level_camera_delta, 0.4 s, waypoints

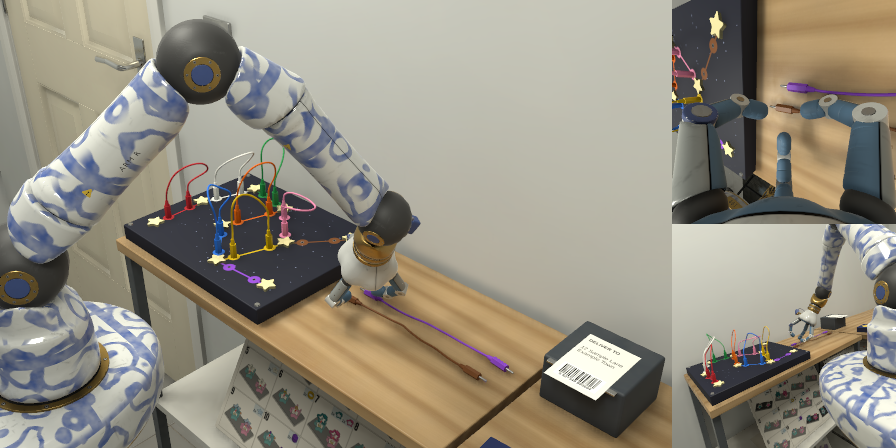R 20 750 1109, -13 82 56, 20 58 -79, 40, tips 0 -28 133, 24 14 133, -24 14 132. Base. Camera 788, -1 50 87, 100 2 0

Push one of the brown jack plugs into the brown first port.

R502506499500502501501t500501500i501501500m500500500 B500500500
